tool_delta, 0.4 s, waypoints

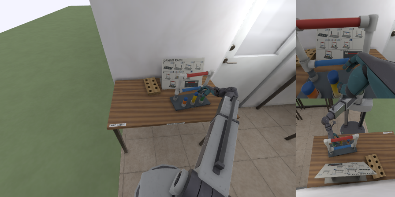R 431 643 646, -63 76 14, 18 -3 98, 41, tips 15 19 122, 24 76 123, 6 75 123, -9 32 79, -15 32 68. Base. Camera 776, 0 74 68, 100 0 0

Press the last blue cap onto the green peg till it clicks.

R516494483502506502501t500500500r500500498l494502505
